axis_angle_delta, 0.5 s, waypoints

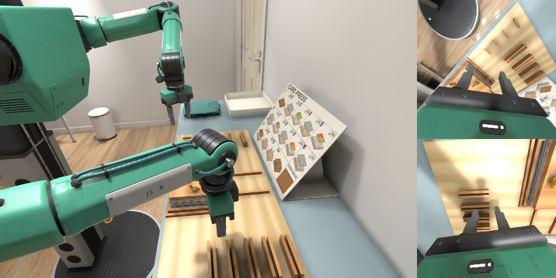R 585 -389 922, 0 1 -100, -14 99 1, 38. L 476 45 1001, 0 -1 -100, 82 57 0, 60. Base. Camera 576 -731 1360, 0 86 -51, 100 -5 -7

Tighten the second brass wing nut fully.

right position: 0.0 0.0 0.0
left position: 0.2 0.5 0.2; rotation: 0.94 0.34 0.03 0.3
base: 0.0 0.0 0.0
